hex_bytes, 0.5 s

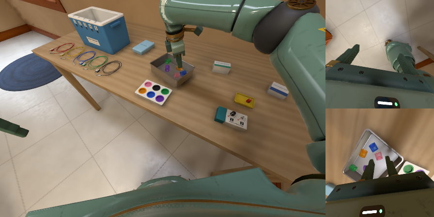R 79 318 475, 24 97 11, 10 9 -99, 32. L -444 283 98, 0 100 -1, 99 0 16, 110. Camera 428, 0 84 55, 100 0 0

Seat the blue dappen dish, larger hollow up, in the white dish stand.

9336E3A996A83BD4EDA8E804803800800800800000
